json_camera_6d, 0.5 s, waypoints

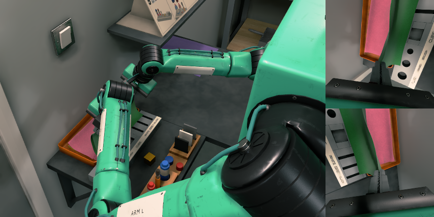R -118 -46 1220, -40 50 77, -79 -62 -1, 2. L -206 67 1095, -40 50 77, 78 62 0, 2. Base. Camera 947, 2 -72 -69
{"right": {"position": [-0.118, -0.046, 1.220], "rotation": [-0.471, 0.605, -0.641, -0.786, -0.618, -0.006], "gripper": 0.002}, "left": {"position": [-0.206, 0.067, 1.095], "rotation": [0.479, -0.601, 0.640, 0.782, 0.623, -0.001], "gripper": 0.002}, "base": [0.000, 0.000, 0.000]}

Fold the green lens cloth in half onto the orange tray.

{"right": {"position": [-0.147, -0.034, 1.253], "rotation": [-0.472, 0.606, -0.640, -0.790, -0.613, 0.001], "gripper": 0.000}, "left": {"position": [-0.234, 0.080, 1.128], "rotation": [0.486, -0.599, 0.636, 0.783, 0.622, -0.012], "gripper": 0.000}, "base": [0.000, 0.000, 0.000]}
